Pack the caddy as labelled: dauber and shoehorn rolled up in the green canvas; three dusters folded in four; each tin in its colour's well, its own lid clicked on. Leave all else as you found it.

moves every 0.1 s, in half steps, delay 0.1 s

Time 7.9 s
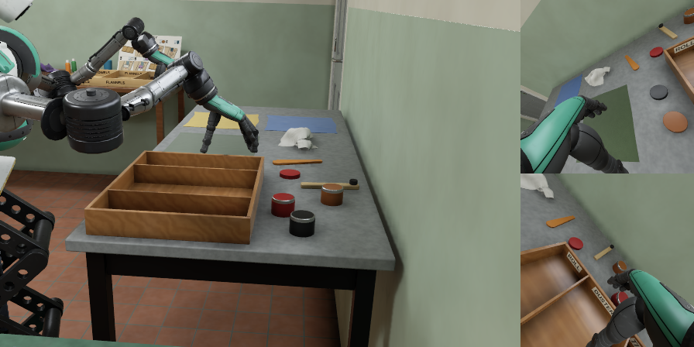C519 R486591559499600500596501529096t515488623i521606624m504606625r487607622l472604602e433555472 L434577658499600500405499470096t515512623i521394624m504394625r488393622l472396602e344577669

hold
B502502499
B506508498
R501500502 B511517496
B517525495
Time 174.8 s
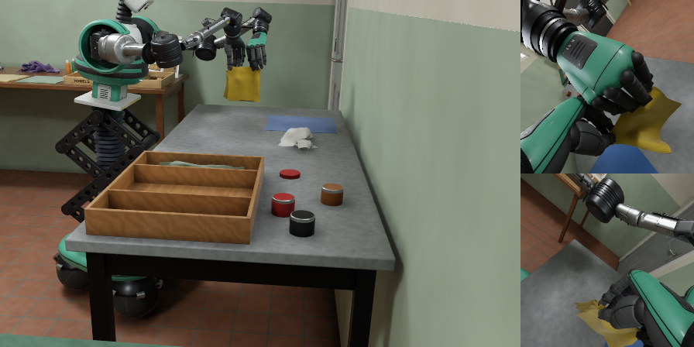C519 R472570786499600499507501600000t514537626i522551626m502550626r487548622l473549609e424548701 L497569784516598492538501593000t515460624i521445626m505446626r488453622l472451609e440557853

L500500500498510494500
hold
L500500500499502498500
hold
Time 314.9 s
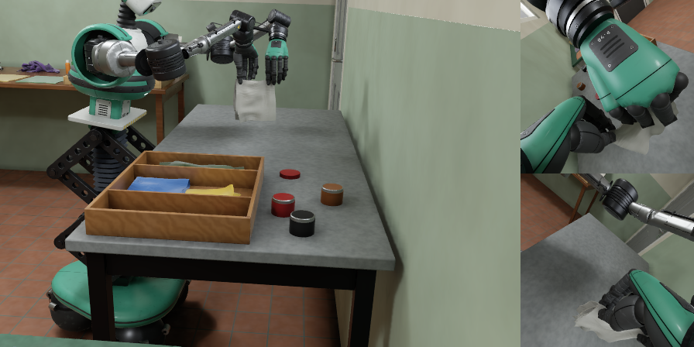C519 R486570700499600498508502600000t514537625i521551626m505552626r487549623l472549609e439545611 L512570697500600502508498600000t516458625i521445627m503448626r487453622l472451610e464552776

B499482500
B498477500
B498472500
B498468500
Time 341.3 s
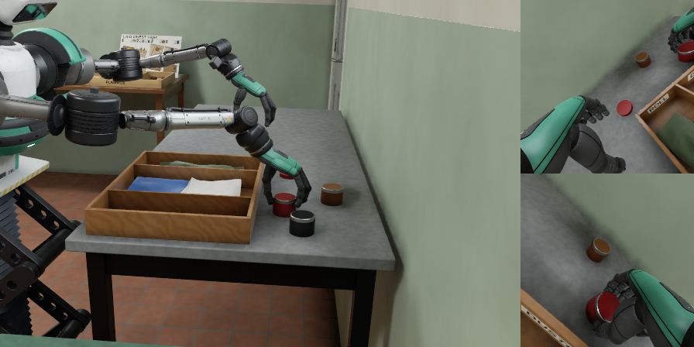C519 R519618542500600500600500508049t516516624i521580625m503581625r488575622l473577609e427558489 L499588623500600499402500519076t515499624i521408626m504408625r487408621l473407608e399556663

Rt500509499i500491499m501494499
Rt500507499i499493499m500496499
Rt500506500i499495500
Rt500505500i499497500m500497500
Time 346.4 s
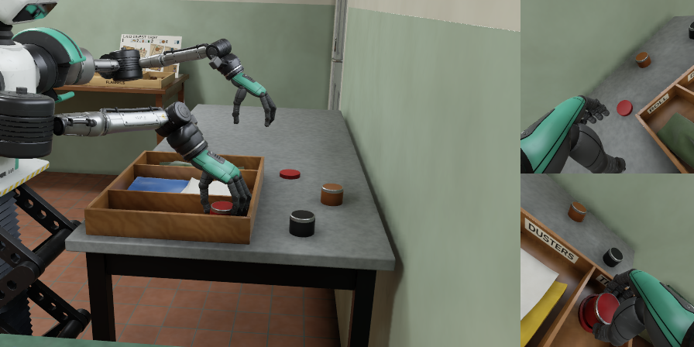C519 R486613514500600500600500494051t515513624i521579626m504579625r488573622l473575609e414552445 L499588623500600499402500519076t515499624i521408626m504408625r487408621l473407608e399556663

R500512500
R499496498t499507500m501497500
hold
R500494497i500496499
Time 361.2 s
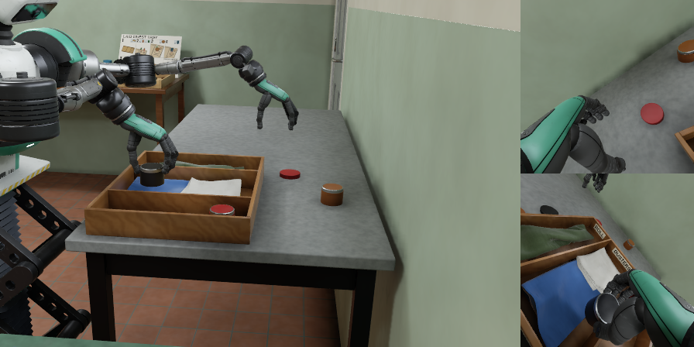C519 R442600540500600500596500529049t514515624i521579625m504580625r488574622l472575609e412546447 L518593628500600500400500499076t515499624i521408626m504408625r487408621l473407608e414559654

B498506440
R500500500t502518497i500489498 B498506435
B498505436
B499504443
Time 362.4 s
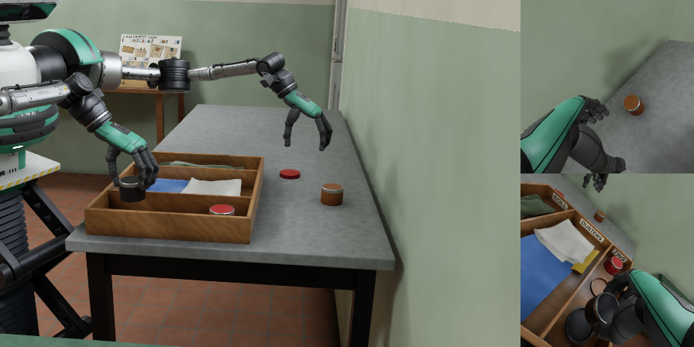C519 R436600518500600500600500502049t515515624i522579625m504580625r488574622l472575609e383546437 L534593582500600500404500526076t515499624i521408626m504408625r487408621l473407608e441559635

R498500501 L505500494t500499500m500501500r500502500l500501500
R496502501 L511504487t500497500
R494506499 L518508477t500489501i500504500m500503500
R494508499 L525510473t500498500i500499500m500501500
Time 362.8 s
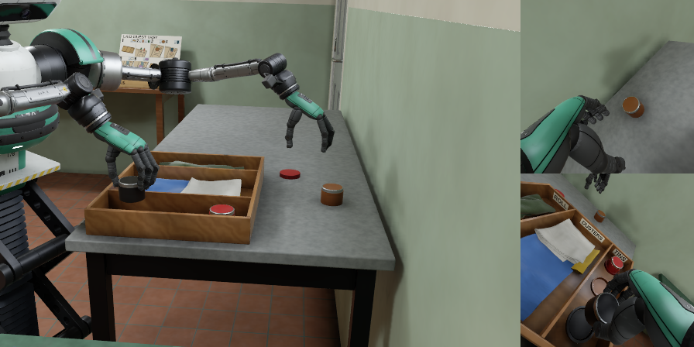C519 R436600518500600500600500502049t515515624i522579625m504580625r488574622l472575609e382547437 L536594579500600500404500526071t515495625i521409626m504409625r487409621l474411609e443560632

R494510502 L527510469t500491500i500504500m500503500
R494510502 L525510470t500504500i500500499m500500499
R493510500 L526512472t500504500m500499500
R493508500 L525516473i500498500m500499500
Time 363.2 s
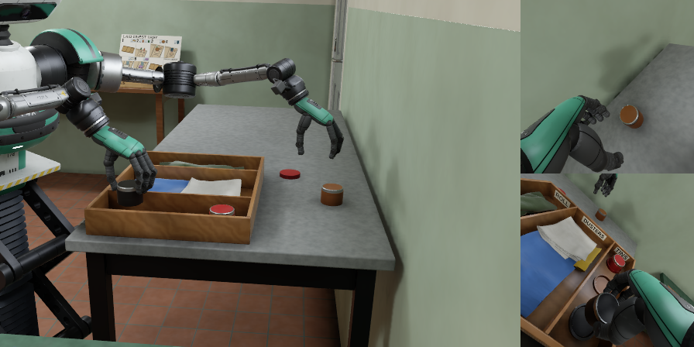C519 R434603518500600500600500502049t515515624i522579625m504580625r488574622l472575609e382548436 L543597572499600500404499527070t515495625i521410625m504410625r487409621l474411609e447561623

R493510500 L524516471
R493512500 L525518473
R493516500501500502500 L523522474
R494518502 L522526475
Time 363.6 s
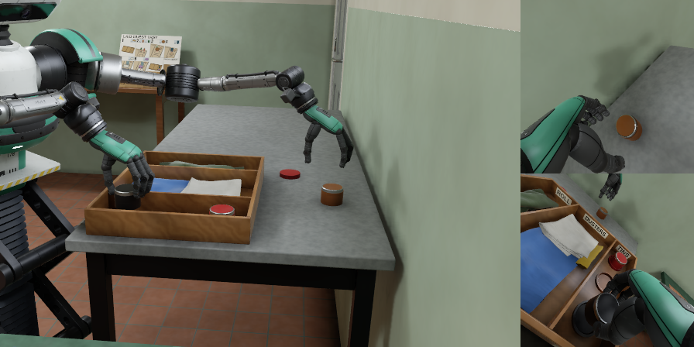C519 R433606518500600500600500502049t515515624i522579625m504580625r488574622l472575609e382550436 L547601567500600500404499527072t515496625i521409626m504410625r487409621l474411609e450562615

R494520502 L519528479499498498500
R494522502 L516530481
R496520501 L511526487
R496514501 L507520493
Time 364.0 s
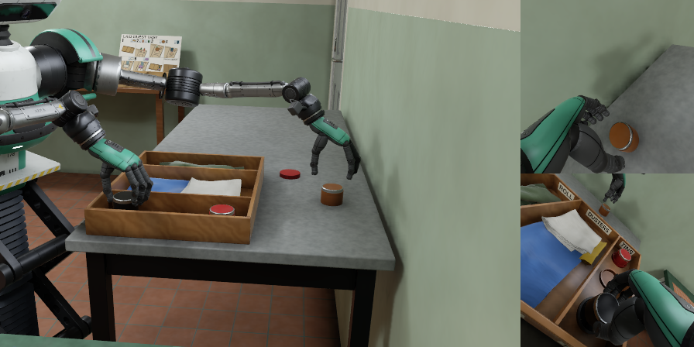C519 R432610519500600500600500502049t515515624i522579625m504580625r488574622l472575609e382552436 L551607563500600500403500526072t515496625i521409626m504410625r487409621l474411609e452563608

R497506500 L503510498
hold
L500500500
hold
hold
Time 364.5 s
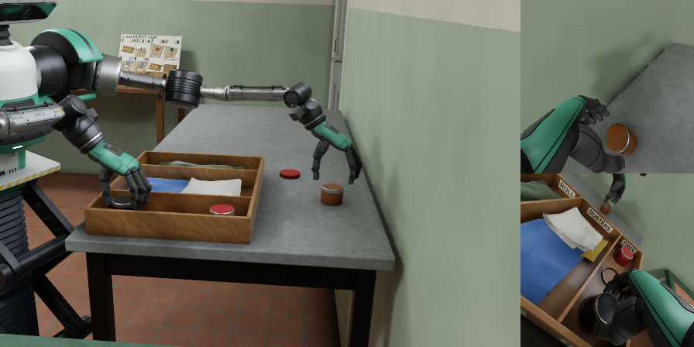C519 R432611519500600500600500502049t515515624i522579625m504580625r488574622l472575609e382553436 L551608562500600500403500526072t515496625i521409626m504410625r487409621l474411609e452564607

hold
R500500500 L498500501
R500502500 L500504500
R500504500 L500508500
R500504500 L499510498
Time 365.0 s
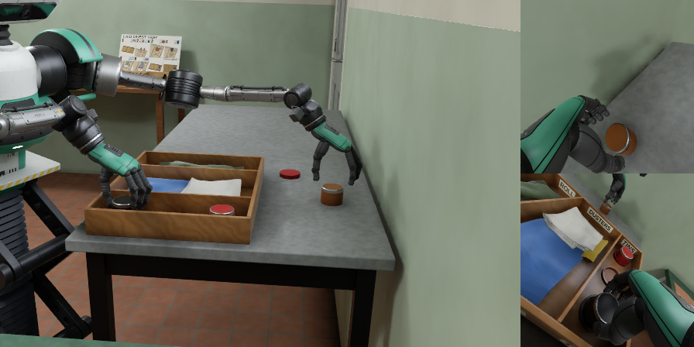C519 R432612518500600500600500502049t515515624i522579625m504580625r488574622l472575609e382553436 L551609562500600500403500526072t515496625i521409626m504410625r487409621l474411609e452564606

R500504500 L499510498
R498504501 L500510500
R498506501t503519497m500493498 L500510500
R500506500 L500510500
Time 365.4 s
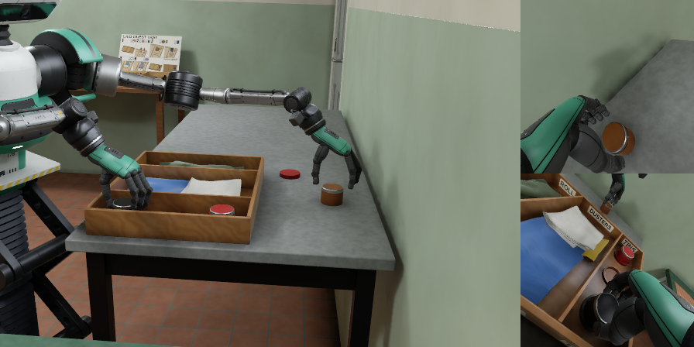C519 R432613519500600500600500502049t516515624i522579625m504580625r488574622l472575609e382554436 L551612562500600500403500526072t515496625i521409626m504410625r487409621l474411609e451565606

R500504500500502500500e503496500 L499510498
R500504500 L499510498
R500504500t500520497i499488499 L500510500
R500504500 L500510500
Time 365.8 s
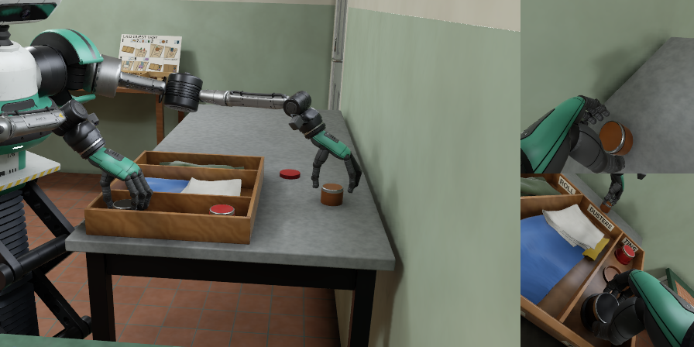C519 R432614519500600500600500501049t517515624i521579625m504580625r488574622l472575609e382554437 L551614562500600500403500526072t515496625i521409626m504410625r487409621l474411609e451566606

R500498500 L500496500
hold
hold
hold
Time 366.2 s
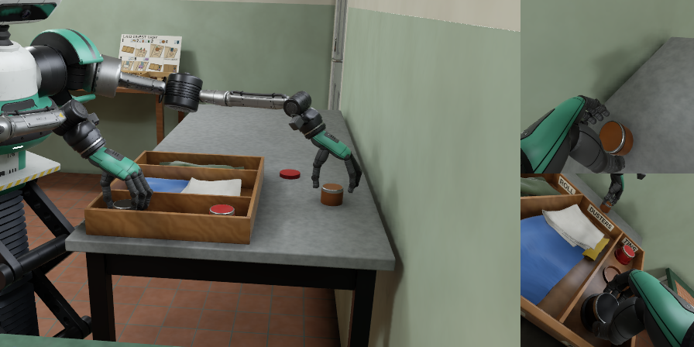C519 R432614519500600500600500501049t516515625i521578626m504580625r488574622l472575609e382554437 L551614562500600500403500526072t515496625i521409626m504410625r487409621l474411609e451566606

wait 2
R500500500t500511498i500493499m500496499 L500502500
Rt500501500i500499500m500499500 L500506500500502500500
Rt500499500i500501500m500501500r500501500l500501500 L500508500
Rt500499500i500502500m500502500r500502500l500502500 L500508500
R497500500499498498500t500499500i500502500m500503500r500503500l500503500 L499508498
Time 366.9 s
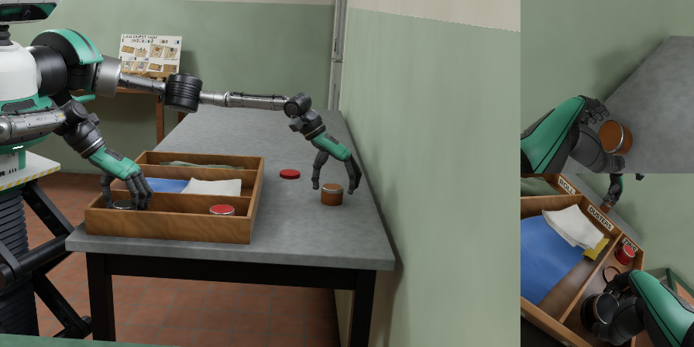C519 R432614519500600500600500501052t516513625i521580626m503581625r488574622l472575609e382554437 L552615562500600500404500527072t515496625i521409626m504410625r487409621l474411609e451566605

Rt500498500i500503500m500503500r500504500l500504500 L499508498
Rt500494500i500505500m500505500r500509500l501507500 L500508500
Rt499495500m500503500r500510500l501508500 L498508501
Rt499497500 L498504501498500501500
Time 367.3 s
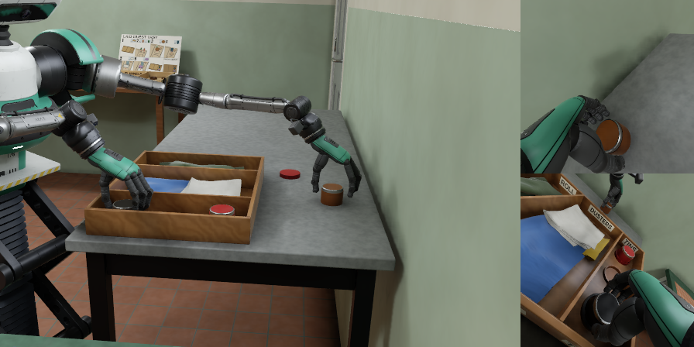C519 R432614519500600500600500502060t516509625i521584626m503585625r488581622l472582609e382554436 L552617562500600500404500527072t515496625i521409626m504410625r487409621l474411609e451567605

hold
Rl500502500
hold
R500498500 Lt500499500i500502500m500503500r500504500l499501500
R500486500 L500500500t500493500i500508500m500508500r500509500l499506500
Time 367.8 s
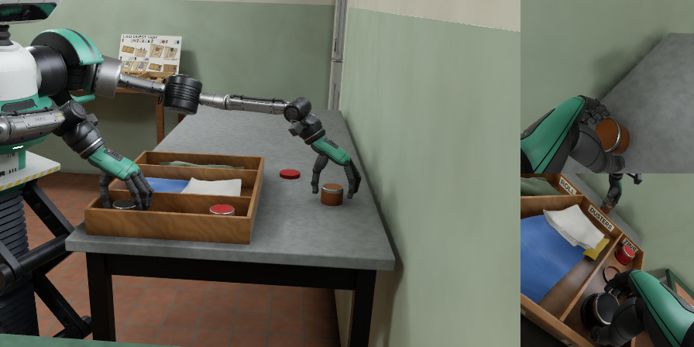C519 R432614519500600500600500502063t515508625i521586626m503586625r488586622l473588609e382554436 L551617562500600499404500527072t515496625i521409626m504410625r487410621l474411609e451567605

R500470500 L500500500502500499500t500490500i500511500m500512500r500513500l499509500
R499452498501500502500 L500500500502498499500t500490500i500511500m500511500r500505500
R500440493 Lt500492500i500505500m500505500r500505500l499501499
R498438480 Lt500502500i499500500m500499500r500504500l500502500
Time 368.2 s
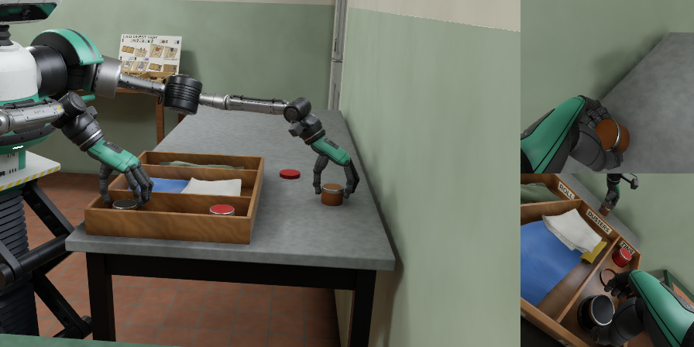C519 R432605518500600500600500502063t515508625i521586626m503586625r488586622l473588609e381550435 L551618562500600500403500526052t515488625i521420626m504421625r487420621l473421609e451567605

R496444466500502500500e468468479 Lt501489498i500505499m500502499r500505500
R495454455500504500500e456474470 Lt501477495i500512498m500507498
R495464445500504500500e447482467 Lt502468493i500517497m500509498
R492474440500504500500r500499500 L500498500t502471493m500509498
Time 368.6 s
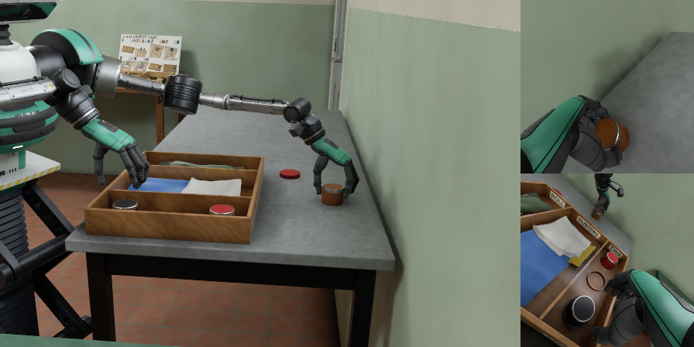C519 R431596510500600500600500500063t515508625i521586626m503586625r488586622l473588609e372545429 L551618562500600500403500526049t515485624i521420625m504421625r488425621l473422610e451567605

R492476437500506500500 Lt502470493i499520497m500513498r500504500l500504500
R491480435500506500500 Lt502472494m500512498
R491484435500504500500 Lt502475495i499518497
R491488435500504500500 Lt501478496i499515498m501510498
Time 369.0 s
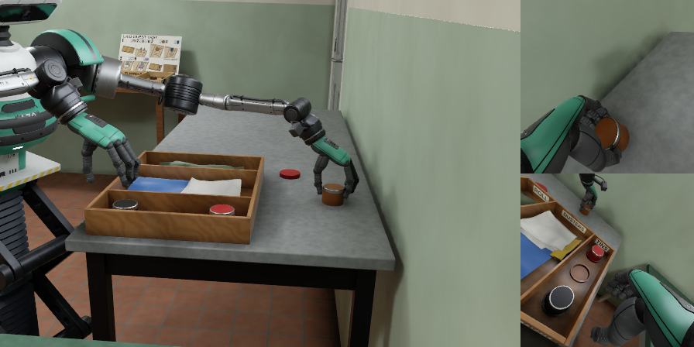C519 R430591497500600501600500496063t515508625i521586626m503586625r488586622l473588609e358545423 L552618562500600500403500526049t515485624i521421626m503422625r488428621l473426610e451567605

R493490434500504500500 Lt501482497i500512498m501508498
R491492433500504500500 Lt500486498i500510499m501507499
R491492433500504500500e431498490 Lt500488498i500509499m500506499
R490494434498504501500
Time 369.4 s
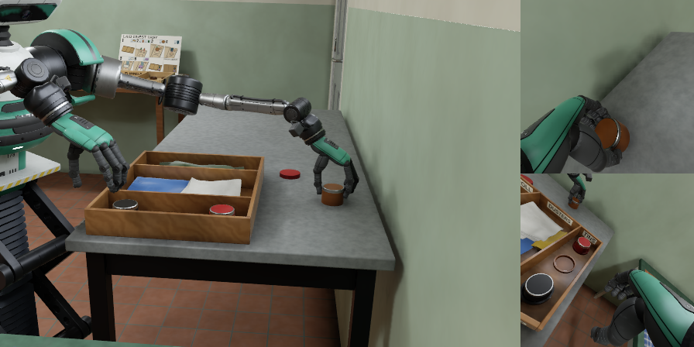C519 R427589480500600501600500493063t515508625i521586626m503586625r488586622l473588609e343545420 L552618562500600500403500526050t515486624i521421625m504422625r488429621l473426610e451567605

R491496435
R492498447500502500500 Lt500483498i499510499m501506499
R495498462500502500500 Lt501481497i499511498m501507498
R497498482500502500500
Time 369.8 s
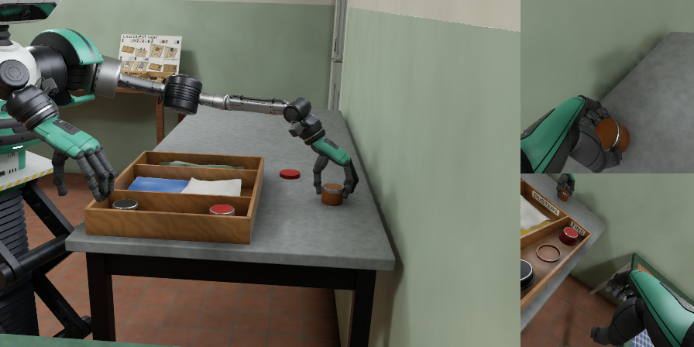C519 R426588470500600501600500491063t515508625i521586626m503586625r488586622l473588609e333546420 L551618562500600500403500526050t515486624i521422626m504422625r488429621l473426610e451567605

R499500496
R500500500 Lm500507499
Lt501480497i500511499
hold
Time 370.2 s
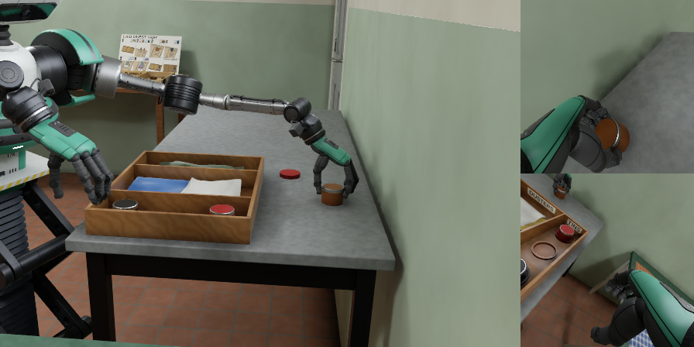C519 R426588468500600500600500491063t515508625i521586626m503586625r488586622l473588609e332546420 L552618562500600500403500526049t515486624i521422625m504422626r488429621l473426610e451567605

hold
L500484500t501481497
L500466500
L494446499t501483497
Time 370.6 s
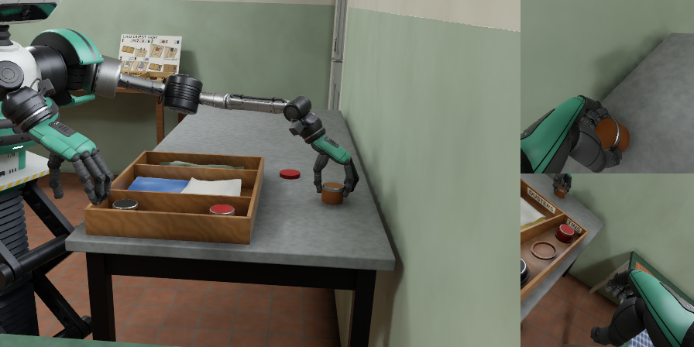C519 R426588468500600500600500491063t515508625i521586626m503586625r488586622l473588609e332546420 L552613562500600500403500526049t515486624i521421626m504422626r488429621l473426610e451566605

L487434495t501483498
L470438489i499510498
L453450482
L441464478501502502500t501484498
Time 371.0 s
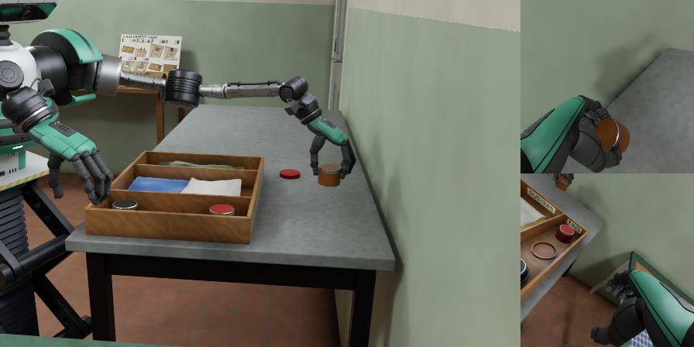C519 R426588468500600500600500491063t515508625i521586626m503586625r488586622l473588609e332546420 L544601559501600500403501526050t515487624i521422625m504422626r488429621l473426610e450564612

L435472475
L435480470
L435486467e491496529
L434492466
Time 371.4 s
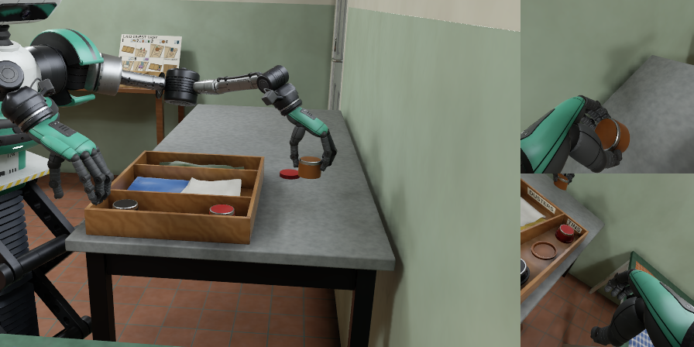C519 R426588468500600500600500491063t515508625i521586626m503586625r488586622l473588609e332546420 L531598553501600500404500526050t515487624i521422625m504422626r488429621l473426610e448564620

L433492464
L433494464
L436494465
L436494465
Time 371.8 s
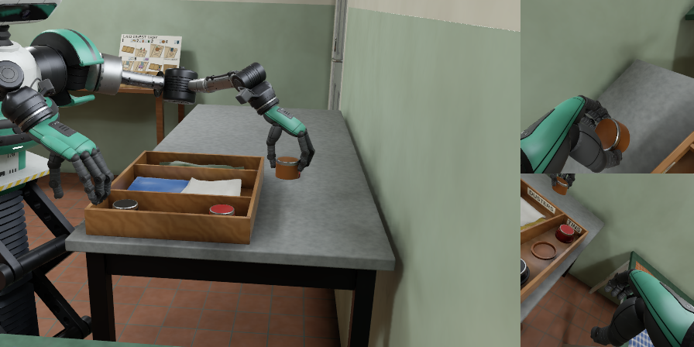C519 R426588468500600500600500491063t515508625i521586626m503586625r488586622l473588609e332546420 L518597546501600500404500526050t515487624i521422625m504422626r488429621l473426610e447564623

L436494465
L436496465
L436498465
L436498465
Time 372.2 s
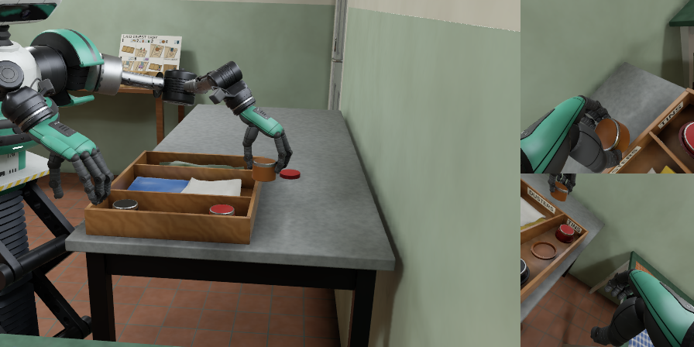C519 R426588468500600500600500491063t515508625i521586626m503586625r488586622l473588609e332546420 L505596539501600500404501526050t515487624i521422625m504422626r488429621l473426610e446566623

L434498466e505498489
L435498467
L434500469
L434504469501500502500
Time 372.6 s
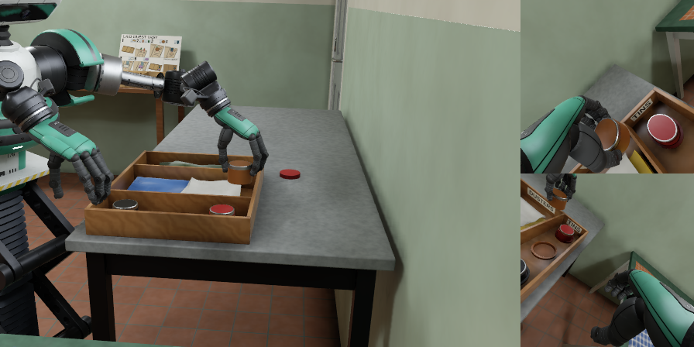C519 R426588468500600500600500491063t515508625i521586626m503586625r488586622l473588609e332546420 L491596532501600500404501526050t515487624i521422625m504422626r488429621l473426610e447566621

L434506469
L434506469
L434508469
L435510470
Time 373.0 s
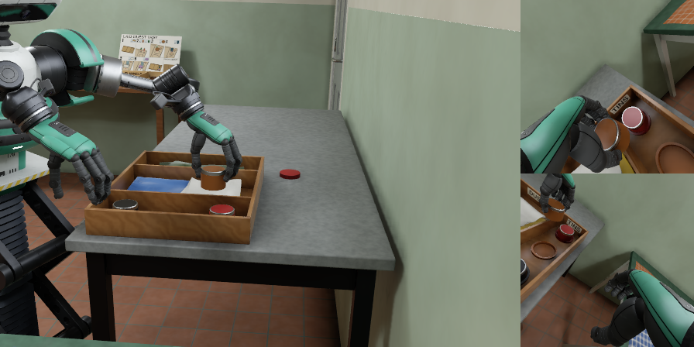C519 R426588468500600500600500491063t515508625i521586626m503586625r488586622l473588609e332546420 L476597525501600500403500526050t515487624i521422625m504422626r488429621l473426610e448569616

L436512472
L448510478
L462508485e505502482
L480504492
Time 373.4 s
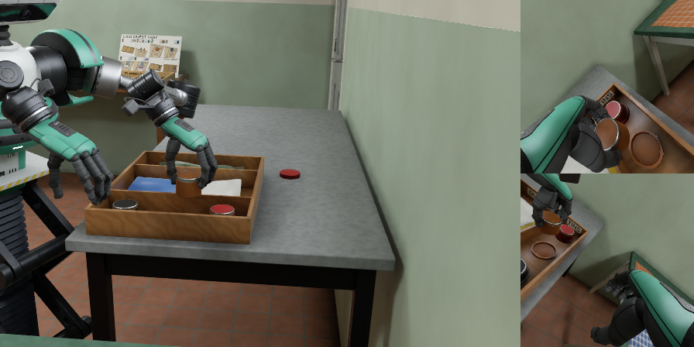C519 R426588468500600500600500491063t515508625i521586626m503586625r488586622l473588609e332546420 L465600520501600500404500526050t515487624i521422625m504422626r488429621l473426610e449571610

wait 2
L500498500
hold
L495502496
L491508494
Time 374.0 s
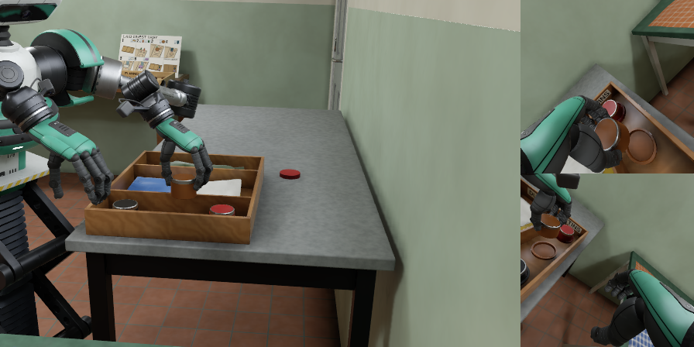C519 R426588468500600500600500491063t515508625i521586626m503586625r488586622l473588609e332546420 L464600519500600500404500526050t515487624i521422625m504422626r488429621l473426610e449571610

L486514490
L483518490
L482522488500500503500
L485524489
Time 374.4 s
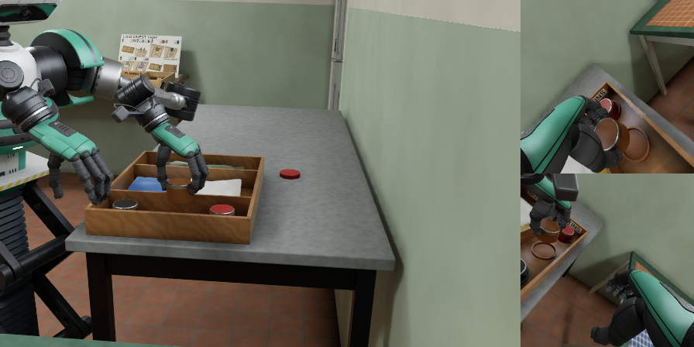C519 R426588468500600500600500491063t515508625i521586626m503586625r488586622l473588609e332546420 L461603517500600500404500526050t515487624i521422625m504422626r488429621l473426610e449573607

L490526493500500500500
L492526496t500483498i500510499m500507498
L493522497
L496516498
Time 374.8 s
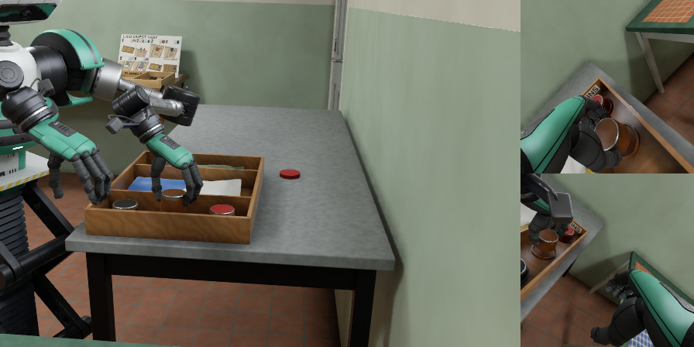C519 R426588468500600500600500491063t515508625i521586626m503586625r488586622l473588609e332546420 L459609516500600500404499526049t515487624i521422625m504423625r488429621l473426610e448576607

hold
hold
hold
L500502500
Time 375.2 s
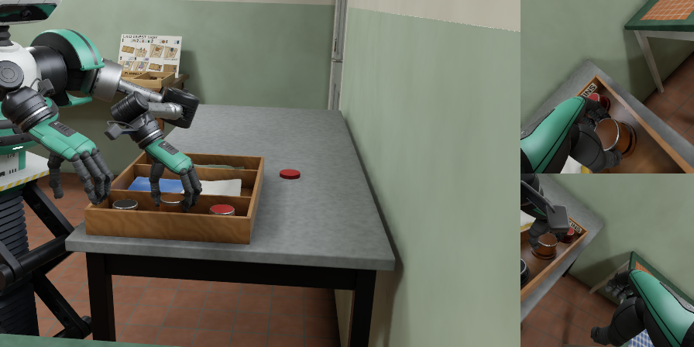C519 R426588468500600500600500491063t515508625i521586626m503586625r488586622l473588609e332546420 L459610516500600500404499526049t515487624i521422625m504423625r488429621l473426610e448576607

L501506502
L503510500
L502510499
L500510500
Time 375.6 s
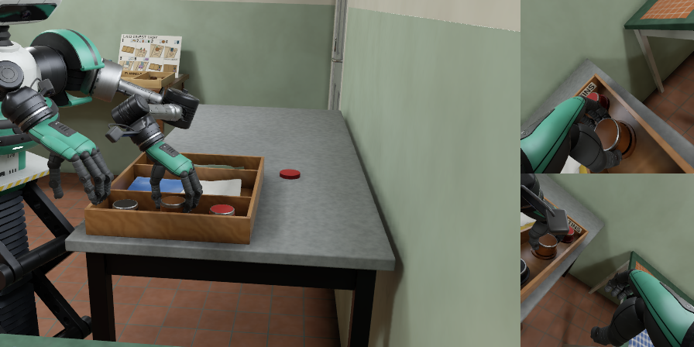C519 R426588468500600500600500491063t515508625i521586626m503586625r488586622l473588609e332546420 L459613516499600500404499526049t515487624i521422625m504423625r488429621l473426610e448577607

L498510501
L498510501
L500510500499500498500
L500510500
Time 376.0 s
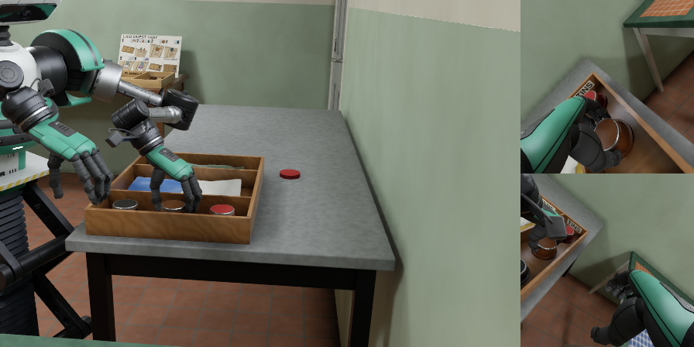C519 R426588468500600500600500491063t515508625i521586626m503586625r488586622l473588609e332546420 L459615516500600500404500526049t515487624i521422625m504423625r488429621l473426610e447578607

L500510500
L500508500
L500498500
hold
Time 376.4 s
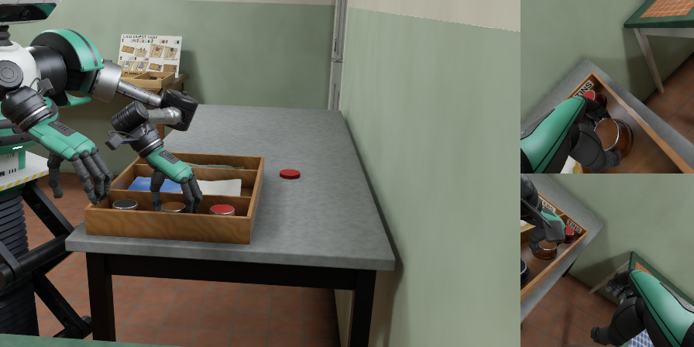C519 R426588468500600500600500491063t515508625i521586626m503586625r488586622l473588609e332546420 L459615516500600500404500526049t514487624i521422625m504423625r488429621l473426610e447578607

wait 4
Lt501491499i500505499m500503499
Lt500499500i500500501m500501500
Lt500501500i500499500m500499500r500499500l500499500
Lt500501500i500498500m500498500r500498500l500498500
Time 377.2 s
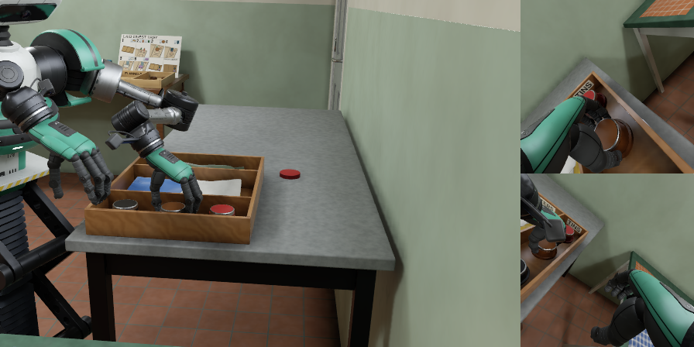C519 R426588468500600500600500491063t515508625i521586626m503586625r488586622l473588609e332546420 L459615515500600500404500526053t515489624i521421626m503421625r488428621l473425610e447578607

Lt500502500i500498500m500497500r500497500l500497500
Lt500502500i500497500m500497500r500496500l500496500
Lt500504500i500495500m500494500r500490500l500491500
Lt500502500r500489500l500489500
L498500501r500491500
